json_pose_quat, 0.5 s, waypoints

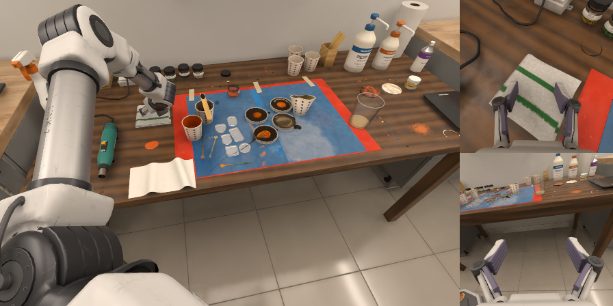R 598 -342 826, 65 73 -21, 73 -68 -11, 96. L 556 707 793, 18 69 -70, 97 -25 0, 62. Camera 120 44 1387, 54 36 -76, 56 -83 0
{"right": {"position": [0.598, -0.342, 0.826], "rotation": [0.291, -0.727, -0.278, -0.556], "gripper": 0.096}, "left": {"position": [0.556, 0.707, 0.793], "rotation": [0.235, -0.730, -0.564, -0.306], "gripper": 0.062}}

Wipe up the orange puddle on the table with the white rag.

{"right": {"position": [0.597, -0.342, 0.827], "rotation": [0.291, -0.727, -0.278, -0.557]}, "left": {"position": [0.556, 0.707, 0.781]}}
